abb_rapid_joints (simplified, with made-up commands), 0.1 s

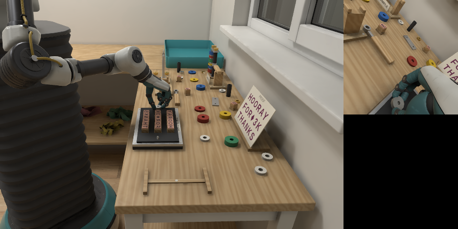R joints -27 35 115 7 -53 41, 327 -388 43, 1 0 -100, 95 -31 0, 15, tips 13 30 124, 26 57 125, 6 62 125, -10 40 62, -21 39 56. Torso joints 417. Base. Camera -242 -1078 473, 60 65 -46, 74 -67 2
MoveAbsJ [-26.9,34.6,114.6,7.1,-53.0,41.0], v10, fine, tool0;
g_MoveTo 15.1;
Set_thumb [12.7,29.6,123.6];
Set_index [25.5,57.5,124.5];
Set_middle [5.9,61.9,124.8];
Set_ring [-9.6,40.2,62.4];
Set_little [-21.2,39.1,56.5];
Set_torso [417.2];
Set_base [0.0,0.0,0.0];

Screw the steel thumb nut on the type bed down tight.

MoveAbsJ [-24.4,29.1,114.4,-0.9,-59.9,49.2], v400, fine, tool0;
g_MoveTo 0.5;
Set_thumb [19.2,62.7,109.6];
Set_index [21.1,42.0,117.7];
Set_middle [5.0,44.4,116.8];
Set_ring [-9.6,40.2,60.2];
Set_little [-20.1,40.2,54.2];
Set_base [0.1,0.1,0.0];
